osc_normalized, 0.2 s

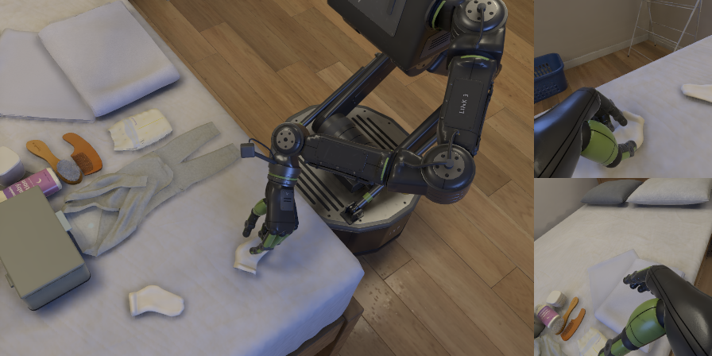R 468 -286 297, 68 32 -66, 30 -94 -15, 96, tips 15 -12 123, 21 106 124, 4 106 125, -13 107 122, -28 104 102. L 576 228 42, 51 -13 -85, -26 -97 -1, 13, tips 15 -27 124, 15 -67 125, 6 -44 74, -10 -40 66, -21 -39 60. Camera 912 620 1015, -38 -42 -82, -80 59 7

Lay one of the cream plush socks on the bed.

[0.000, 0.000, 0.000, 0.000, 0.000, 0.000, -1.00, 0.000, 0.000, 0.000, 0.000, 0.000, 0.000, 0.000, 0.000, 0.000, 0.000, 0.000, 0.000, 0.000, 0.000, 0.000, 0.003, -0.001, -0.033, 0.000, 0.000, 0.000, 0.71, 0.000, 0.000, 0.000, 0.000, 0.000, 0.000, 0.000, 0.000, 0.000, 0.000, 0.000, 0.000, 0.000, 0.000, 0.000]
